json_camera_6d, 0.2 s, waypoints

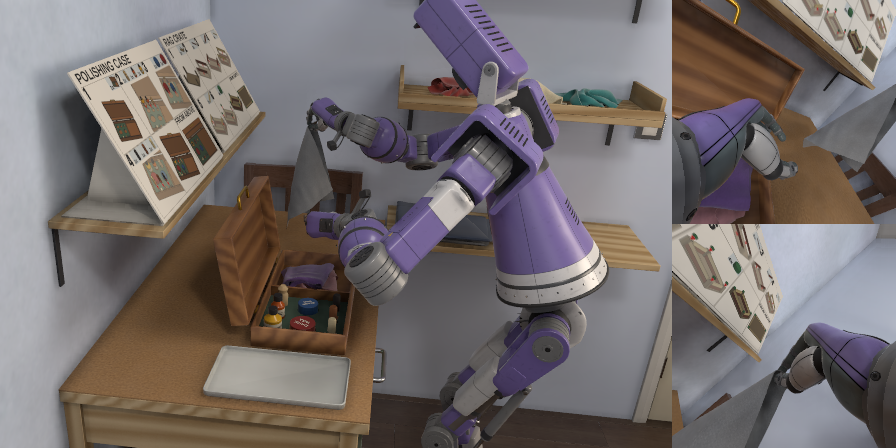R -69 -279 1827, -40 22 89, -46 -89 2, 0, tips 16 39 124, 17 53 125, 7 45 63, -10 43 56. L -37 -6 1713, -1 3 100, 100 5 0, 23, tips 15 -20 124, 15 -74 125, 6 -43 74, -10 -40 66. Base. Camera 826, 5 -92 -39
{"right": {"position": [-0.069, -0.279, 1.827], "rotation": [-0.793, 0.405, -0.456, -0.463, -0.886, 0.018], "gripper": 0.000, "thumb": [0.016, 0.039, 0.124], "index": [0.017, 0.053, 0.125], "middle": [0.007, 0.045, 0.063], "ring": [-0.010, 0.043, 0.056]}, "left": {"position": [-0.037, -0.006, 1.713], "rotation": [0.053, -0.998, 0.034, 0.999, 0.053, 0.003], "gripper": 0.023, "thumb": [0.015, -0.020, 0.124], "index": [0.015, -0.074, 0.125], "middle": [0.006, -0.043, 0.074], "ring": [-0.010, -0.040, 0.066]}, "base": [0.000, 0.000, 0.000]}

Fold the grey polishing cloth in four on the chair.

{"right": {"position": [-0.069, -0.279, 1.827], "rotation": [-0.794, 0.404, -0.455, -0.462, -0.887, 0.019], "gripper": 0.000, "thumb": [0.016, 0.047, 0.121], "index": [0.018, 0.045, 0.122], "middle": [0.007, 0.044, 0.063], "ring": [-0.010, 0.043, 0.056]}, "left": {"position": [-0.037, -0.006, 1.712], "rotation": [0.053, -0.998, 0.034, 0.999, 0.053, 0.003], "gripper": 0.023, "thumb": [0.015, -0.020, 0.124], "index": [0.015, -0.074, 0.125], "middle": [0.006, -0.044, 0.074], "ring": [-0.010, -0.040, 0.065]}, "base": [0.000, 0.000, 0.000]}
